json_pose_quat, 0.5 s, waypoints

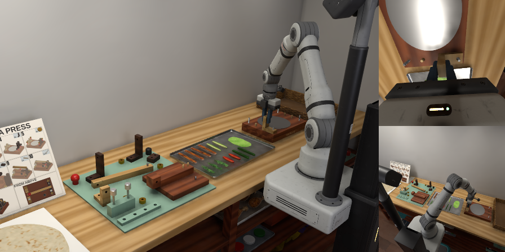R 510 -281 97, 0 0 -100, -100 0 0, 18. Base. Camera -616 1355 890, 66 -64 -40, -69 -73 4
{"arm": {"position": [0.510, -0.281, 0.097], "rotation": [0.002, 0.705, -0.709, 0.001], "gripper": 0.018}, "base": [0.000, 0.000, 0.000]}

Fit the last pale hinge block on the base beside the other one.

{"arm": {"position": [0.510, -0.281, 0.101], "gripper": 0.029}}
